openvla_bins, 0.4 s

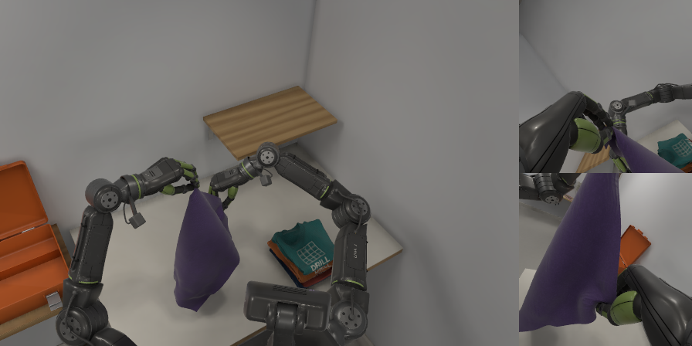R -122 106 1422, -26 84 49, -95 -12 -29, 0, tips 15 39 125, 21 50 126, 4 47 126, -13 47 122, -28 49 110. L -170 34 1195, 51 28 82, -64 76 14, 0, tips 15 -45 122, 22 -57 125, 4 -57 124, -13 -53 122, -28 -55 109. Base. Camera 1429, 5 -72 -70

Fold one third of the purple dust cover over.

143 118 116 137 145 156 0 128 128 128 128 128 128 128 128 128 128 128 128 128 128 128 115 142 119 126 106 112 0 128 128 128 128 128 128 128 128 128 128 128 128 128 128 128 128 128 128
